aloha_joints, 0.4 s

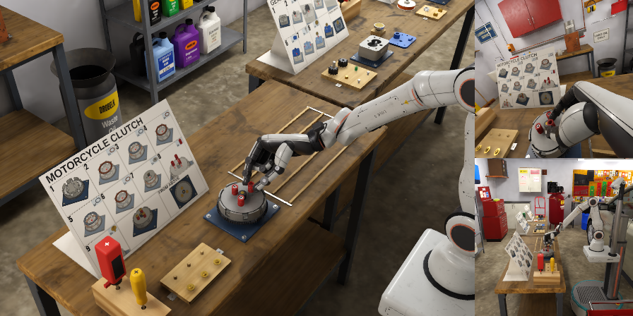R joints 9 8 129 85 49 -78, 607 139 107, 8 78 -62, 100 -10 1, 3, tips 21 49 177, 23 84 179, 9 62 99, -14 58 88, -30 56 80. Torso joints 474. Base. Camera -9 1026 1108, 46 -61 -65, -80 -61 0
[0.155, 0.142, 2.254, 1.480, 0.848, -1.363, 0.02, 0.021, 0.049, 0.177, 0.023, 0.084, 0.179, 0.009, 0.062, 0.099, -0.014, 0.058, 0.088, -0.030, 0.056, 0.080, 0.474, 0.000, 0.000, 0.000]

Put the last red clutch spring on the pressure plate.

[0.156, 0.175, 2.262, 1.524, 0.855, -1.424, 0.00, 0.021, 0.054, 0.176, 0.023, 0.081, 0.178, 0.009, 0.062, 0.098, -0.014, 0.059, 0.088, -0.029, 0.057, 0.080, 0.474, 0.000, 0.000, 0.000]
